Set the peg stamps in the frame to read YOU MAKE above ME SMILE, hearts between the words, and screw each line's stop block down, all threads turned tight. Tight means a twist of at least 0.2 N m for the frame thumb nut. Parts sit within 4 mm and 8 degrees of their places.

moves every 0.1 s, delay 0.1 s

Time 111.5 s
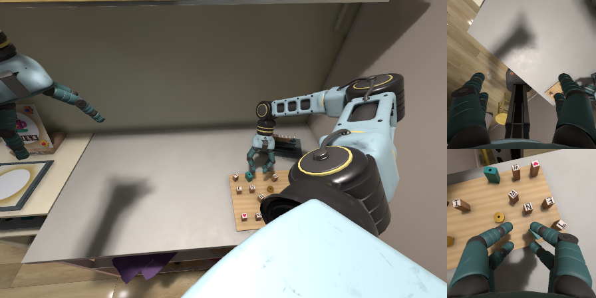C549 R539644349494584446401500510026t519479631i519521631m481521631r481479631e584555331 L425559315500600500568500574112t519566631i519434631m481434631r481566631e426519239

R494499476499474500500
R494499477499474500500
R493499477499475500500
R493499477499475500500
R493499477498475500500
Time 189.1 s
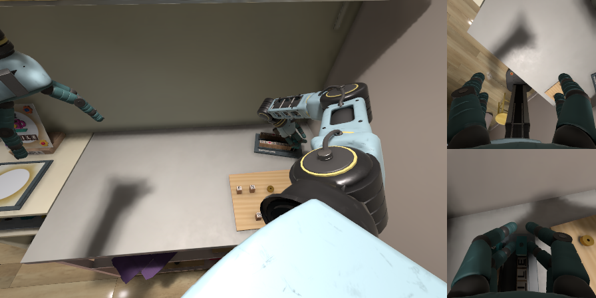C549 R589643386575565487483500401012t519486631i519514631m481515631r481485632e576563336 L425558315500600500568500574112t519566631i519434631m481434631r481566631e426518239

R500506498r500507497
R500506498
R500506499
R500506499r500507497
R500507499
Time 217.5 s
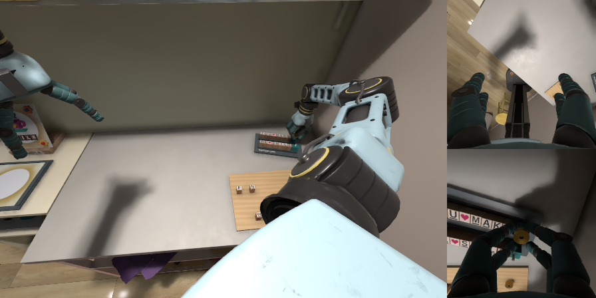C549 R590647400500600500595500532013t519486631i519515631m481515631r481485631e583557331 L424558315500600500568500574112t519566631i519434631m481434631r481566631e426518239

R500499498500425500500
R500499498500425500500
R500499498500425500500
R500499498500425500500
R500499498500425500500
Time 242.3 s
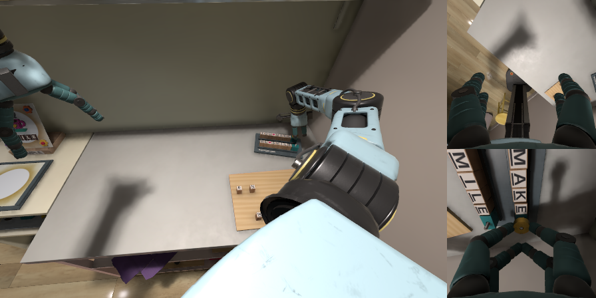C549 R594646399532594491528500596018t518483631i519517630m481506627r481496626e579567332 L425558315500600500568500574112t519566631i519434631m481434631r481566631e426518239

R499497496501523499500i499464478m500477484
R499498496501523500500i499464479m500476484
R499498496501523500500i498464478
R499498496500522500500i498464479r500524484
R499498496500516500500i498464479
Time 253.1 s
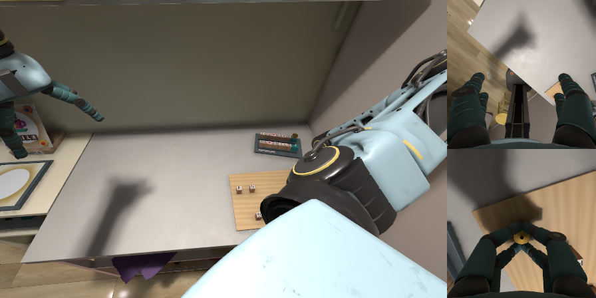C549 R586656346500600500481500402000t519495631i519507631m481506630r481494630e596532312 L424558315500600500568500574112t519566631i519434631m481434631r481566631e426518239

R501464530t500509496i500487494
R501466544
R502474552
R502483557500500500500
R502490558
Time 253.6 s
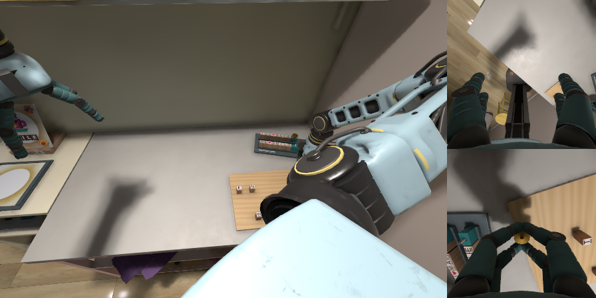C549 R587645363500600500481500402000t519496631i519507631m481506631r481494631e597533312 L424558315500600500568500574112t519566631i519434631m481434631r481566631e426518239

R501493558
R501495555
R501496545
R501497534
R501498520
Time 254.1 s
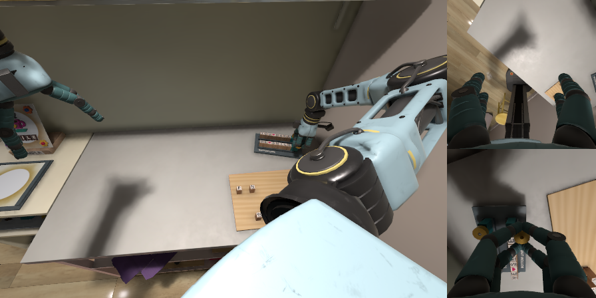C549 R587643383499600499481499402000t519496631i519507631m481506631r481494631e593543321 L424558315500600500568500574112t519566631i519434631m481434631r481566631e426518239

hold
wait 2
R500499499
hold
hold
R500501499
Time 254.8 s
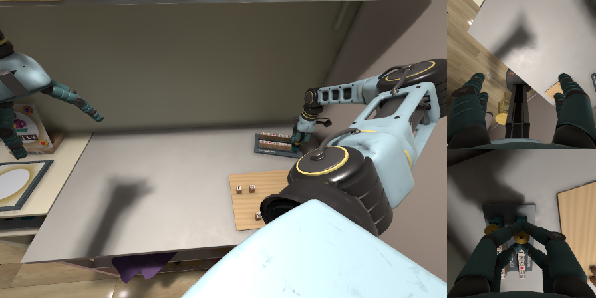C549 R587643386500600500481500402000t519496631i519507631m481506631r481494631e592545322 L424558315500600500568500574112t519566631i519434631m481434631r481566631e426518239

R500502499
R500502499
R500502499
R500502499
R500503498
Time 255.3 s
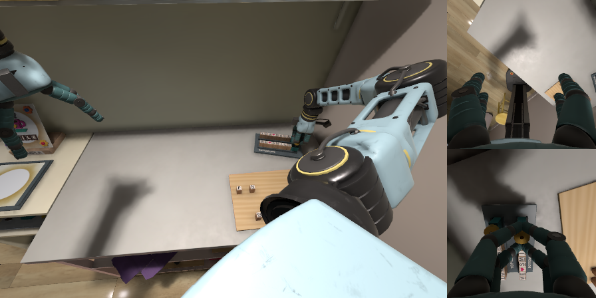C549 R587644387500600500481500402000t519496631i519507631m481506631r481494631e592546323 L424558315500600500568500574112t519566631i519434631m481434631r481566631e426518239

R500504498
R500505498
R500505498
R500504498
hold
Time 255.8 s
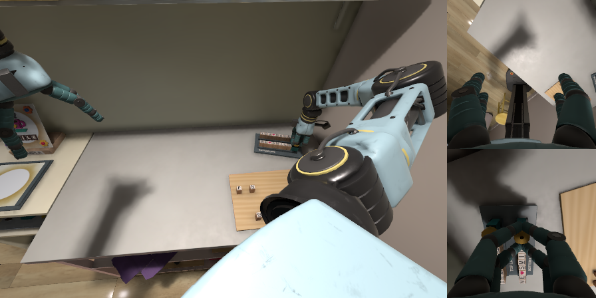C549 R587646386500600500481500402000t519496631i519507631m481506631r481494631e591547323 L424558315500600500568500574112t519566631i519434631m481434631r481566631e426518239

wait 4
Rt499505497i500490495m500490495r500511495
Rt499504498i500492496m500492496r500509496
hold
hold
R499499498500523500500i500493497
R499499498500546500500
R500499498500563500500
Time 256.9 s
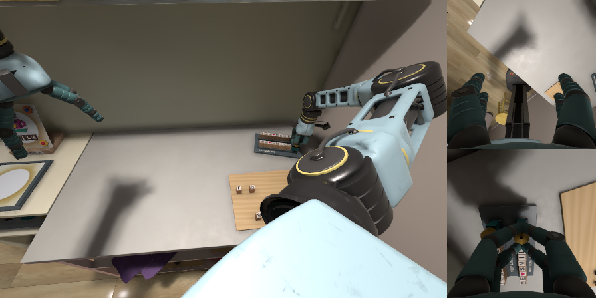C549 R587647386500600500470500405000t519497630i519504630m481506631r481494631e591547324 L424558315500600500568500574112t519566631i519434631m481434631r481566631e426518239

R500499498500570500500t500506497i500492496m500490495r500510495
R500499498500572500500t500507497i500490496m500489495r500511495
R500499498500573500500i500489495m500489495r500511495
R500499498500573500500
R500499498500574500500t500508496
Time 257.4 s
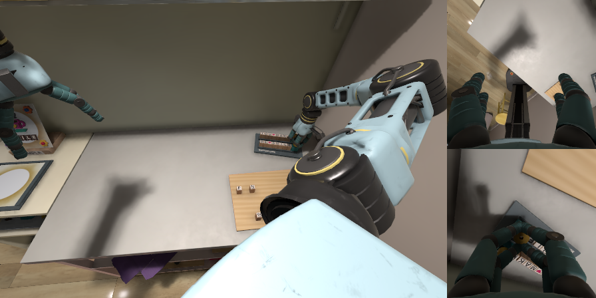C549 R587647386500600500404500471000t519497631i519503630m481504630r481497630e591546324 L424558314500600500568500574112t519566631i519434631m481434631r481566631e426518239

R500499498500574500500r500510495
R500499498501574500500
R500499498501573500500
R500499498500573500500
R500499498500573500500
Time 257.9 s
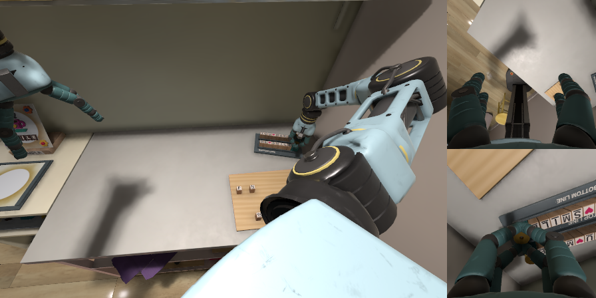C549 R587647386500600500426500567000t519497630i519504630m481504630r481497630e590545325 L424558314500600500568500574112t519566631i519434631m481434631r481566631e426518239

R500499498500574500500
R500499498501574500500
R500499498501574500500
R500499498500573500500
R500499498500573500500
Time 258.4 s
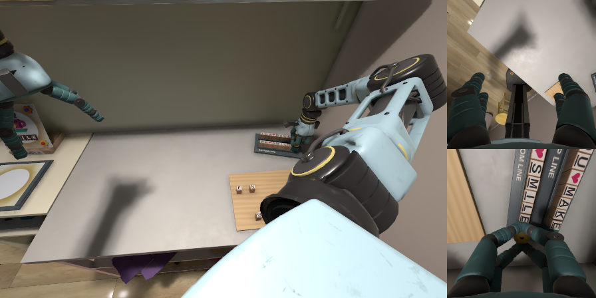C549 R587647386500600500519500598000t519497630i519504630m481504630r481497630e589544325 L424558315500600500568500574112t519566631i519434631m481434631r481566631e426518239

R500499498500573500500
R500499498501574500500
R500498498501574500500
R500498498500574500500
R500499498500573500500
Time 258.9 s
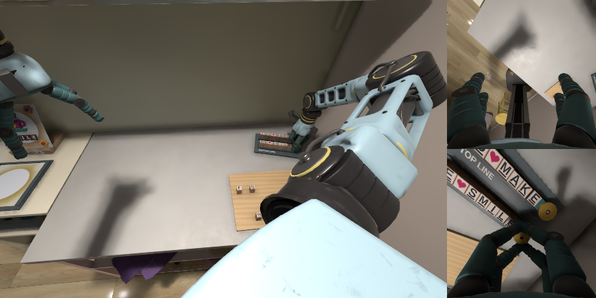C549 R587647386500600500594500535000t519497630i519504630m481505630r481497630e589543326 L424558314500600500568500574112t519566631i519434631m481434631r481566631e426518239

R500499498500573500500
R500498498500573500500
R500498498500574500500
R500498498500574500500
R500499498500570500500t499507497
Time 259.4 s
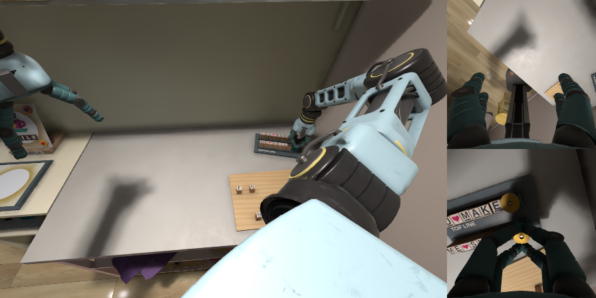C549 R587647386500600500578500438000t520497630i519504630m481504630r481497630e588543326 L424558314500600500568500574112t519566631i519434631m481434631r481566631e426518239

R500499498500551500500t499503498i500494496m500495497r500504497
R500499498500530500500t499495500i500504500m500504500r500495500
Rt499490501i500510501m500510501r500489501
Rt499489501i500512502m500511502r500488502
Rt500491500i500511501m500509501r500489501
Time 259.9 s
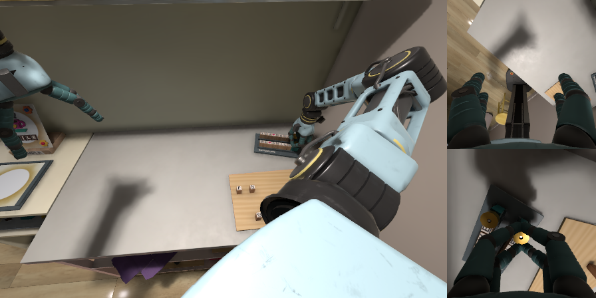C549 R587647386500600500534500406002t519490631i519508630m481509630r481491630e587542327 L424558314500600500568500574112t519566631i519434631m481434631r481566631e426518239

Rt500497500i500505500m500504500r500495500
Ri500501500m500501500r500499500
Rt500501500
R500498499500488500500t500501500
R500498499500466500500r500501500
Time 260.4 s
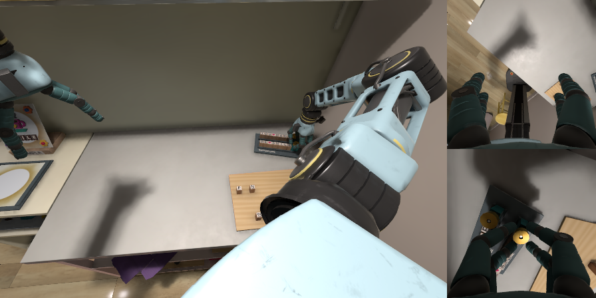C549 R587647386500600500534500406014t519485631i519515631m481515631r481485631e587542327 L424558315500600500568500574112t519566631i519434631m481434631r481566631e426518239

R500499498500445500500
R500499498501433500500
R500499498501428500500
R500499499500427500500
R500499499500426500500
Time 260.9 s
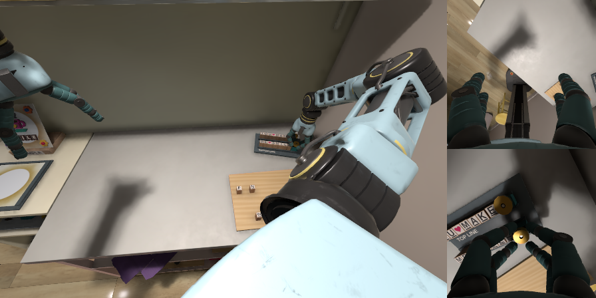C549 R587647386500600500590500457013t519486631i519515631m481515631r481486631e588543326 L424558315500600500568500574112t519566631i519434631m481434631r481566631e426518239

R500499499500426500500
R500499498500426500500
R500499498500426500500
R500499498500426500500
R500499498500426500500
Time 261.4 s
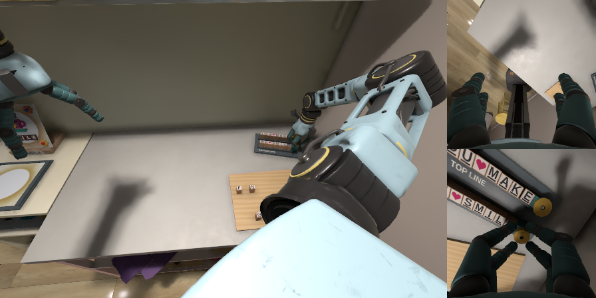C549 R587647386500600500583500556013t519486631i519515631m481515631r481486631e589544326 L424558315500600500568500574112t519566631i519434631m481434631r481566631e426518239

R500499499500426500500
R500499499500426500500
R500499499500426500500
R500499499500426500500
R500499498500426500500
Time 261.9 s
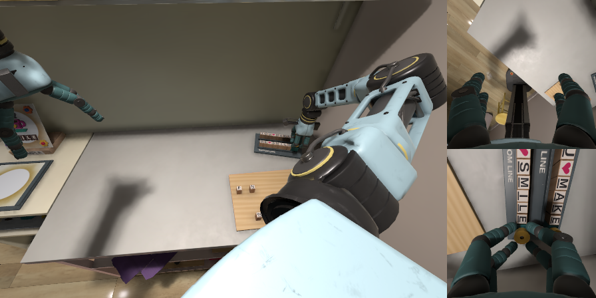C549 R587647386500600500494500600013t519486631i519515631m481515631r481486631e589544325 L424558315500600500568500574112t519566631i519434631m481434631r481566631e426518239

R500499498500426500500
R500499499500426500500
R500499499500426500500
R500499499500426500500
R500499498500426500500
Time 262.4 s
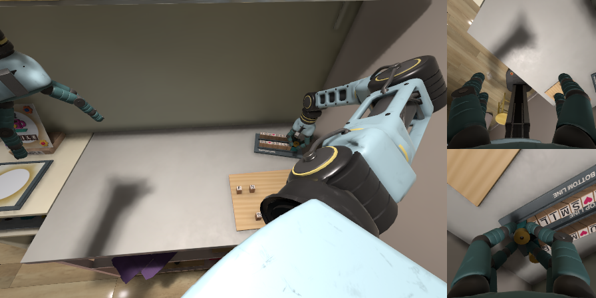C549 R587647386500600500411500546013t519486631i519515631m481515631r481486631e590545325 L424558315500600500568500574112t519566631i519434631m481434631r481566631e426518239

R500499498500426500500
R500499498500426500500
R500499499500426500500
R500499499500426499500
R500499499500426499500
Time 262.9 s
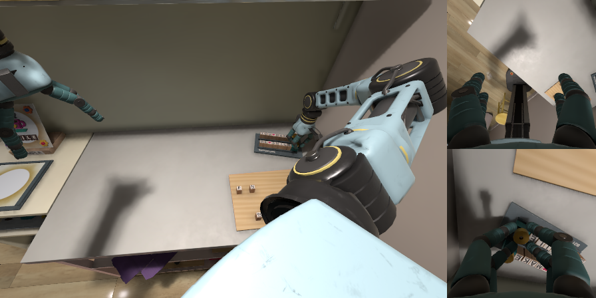C549 R587647386500600500415499448013t519486631i519515631m481515631r481486631e590546324 L424558315500600500568500574112t519566631i519434631m481434631r481566631e426518239

R499499499500426500500
R500499498500438500500t500505500i500495500m500495500r500504500
R500499498500458500500
R500500498t500505500i500495500m500495500r500504500
R500500498500493500500t500505500i500495500m500495500r500504500
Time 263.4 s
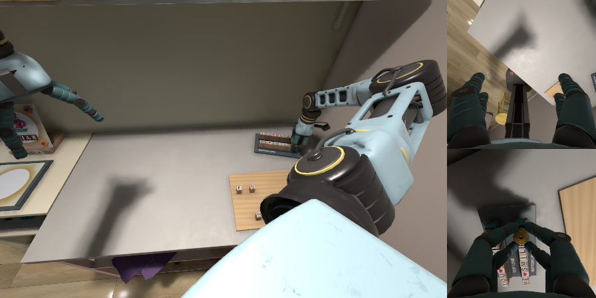C549 R587647386500600500483500402005t519490631i519511631m481511631r481489631e591546324 L424558315500600500568500574112t519566631i519434631m481434631r481566631e426518239

R500499499500512500500t500505500i500495500m500495500r500504500
R500499499500536500500t500504500i500495500m500495500r500504500
R500499499501557500500r500505500
R500499498501568500500t500504499i500495498m500495498r500504499
R500499498500573500500t500508496i500490495m500490495r500509496
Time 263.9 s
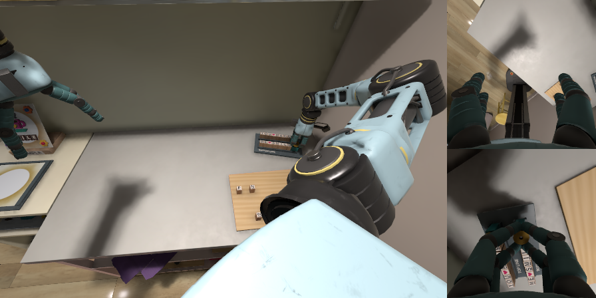C549 R587647386500600500448500414000t519493632i519507632m481507632r481493631e591546324 L424558315500600500568500574112t519566631i519434631m481434631r481566631e426518239

R500499498500574500500t500511494i500485492m500485492r500513493
R500499498500575500500t500510495i500486493
R500498498500575500500m500486493
R500498498500575500500
R500498498500575500500
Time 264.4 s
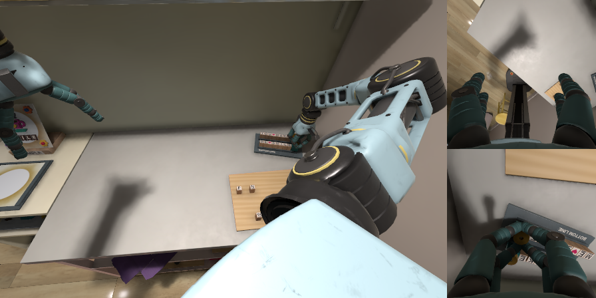C549 R587647386500600500400500501000t519494631i519506631m481506631r481494631e590545325 L424558314500600500568500574112t519566631i519434631m481434631r481566631e426518239

R500498498500575500500
R500498498501575500500
R500498498501575500500e500502501
R500498498501575500500
R500498498500575500500
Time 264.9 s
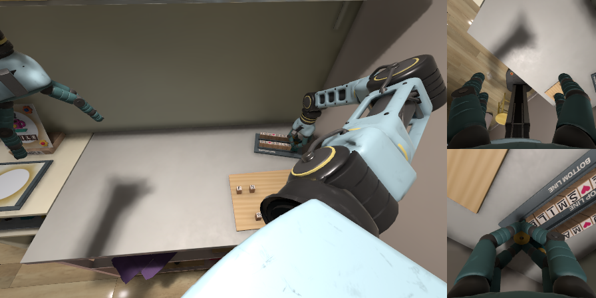C549 R587647386500600500451500587000t519494631i519506631m481506631r481494631e590545325 L424558314500600500568500574112t519566631i519434631m481434631r481566631e426518239

R500498498500575500500
R500498498500575500500
R500498498501575500500
R500498498501575500500
R500498498501575500500
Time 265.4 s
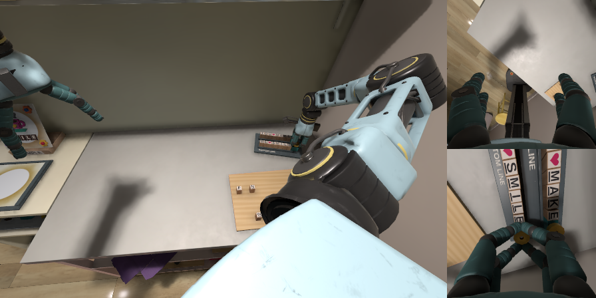C549 R587647386500600500550500586000t519494631i519506631m481506631r481495630e589544325 L424558314500600500568500574112t519566631i519434631m481434631r481566631e426518239

R500498498500575500500
R500498498500575500500
R500498498500575500500
R500498498500575500500
R500498498500575500500
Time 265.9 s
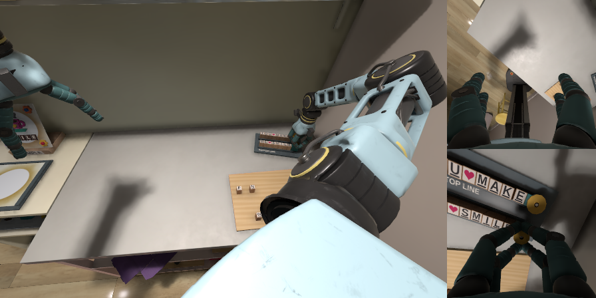C549 R587647386500600500600500500000t519494631i519506631m481506631r481494630e588543326 L424558314500600500568500574112t519566631i519434631m481434631r481566631e426518239

R500498498500575500500
R500498498501574500500
R500498498501574499500
R500498498500563499500t500505498i500493497m500493497r500505498
R500498498500541500500t500499500i500501500m500501500r500499500
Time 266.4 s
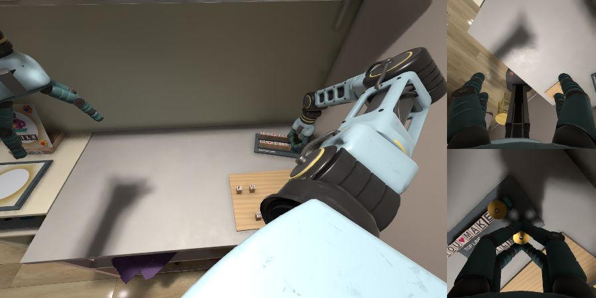C549 R587647386500600500551500414000t519494631i519506631m481506631r481494630e587542327 L424558314500600500568500574112t519566631i519434631m481434631r481566631e426518239

R500498498500521500500t500491500i500509500m500509500r500491500
Rm500508500r500492500
Ri500507500r500493501
hold
Ri500501500r500499500
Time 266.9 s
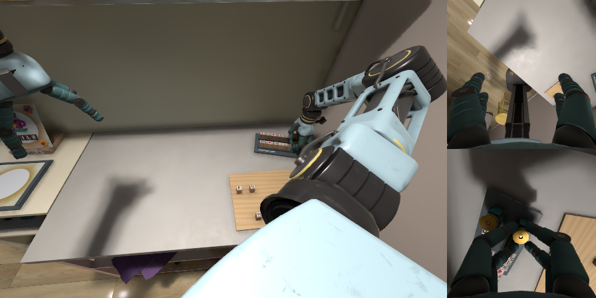C549 R587647386500600500526500403012t519485631i519514631m481514631r481486631e587542327 L424558315500600500568500574112t519566631i519434631m481434631r481566631e426518239

hold
R500499499500496500500
R500499498500477500500
R500499498500454500500
R500499499500437500500
R500499499500430500500
